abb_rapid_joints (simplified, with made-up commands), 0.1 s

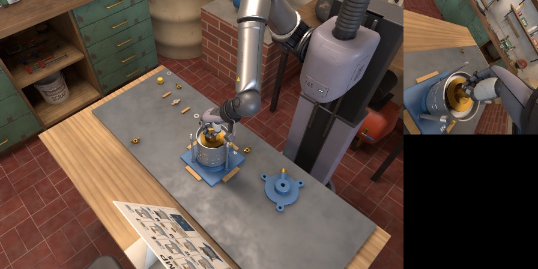R joints 145 6 30 106 -64 -71 136, 479 -120 1020, 1 -1 -100, 26 -96 1, 0, tips 21 39 100, 20 47 105, 5 55 106, -8 36 47. Torso joints 785. Base. Camera 883 306 1755, -41 -47 -78, -74 68 -3
MoveAbsJ [144.7,6.0,29.6,105.8,-64.4,-71.3,135.8], v10, fine, tool0;
g_MoveTo 0.0;
Set_thumb [21.3,39.2,100.2];
Set_index [19.6,47.2,104.7];
Set_middle [5.4,55.0,105.6];
Set_ring [-8.2,36.0,47.3];
Set_torso [785.2];
Set_base [0.0,0.0,0.0];

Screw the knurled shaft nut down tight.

MoveAbsJ [143.4,5.3,30.0,103.7,-63.6,-71.9,134.6], v100, fine, tool0;
g_MoveTo 8.8;
Set_thumb [13.3,28.2,104.2];
Set_index [19.4,48.1,104.2];
Set_middle [5.6,51.8,104.5];
Set_ring [-8.2,35.0,50.3];
Set_base [-0.1,0.0,0.0];
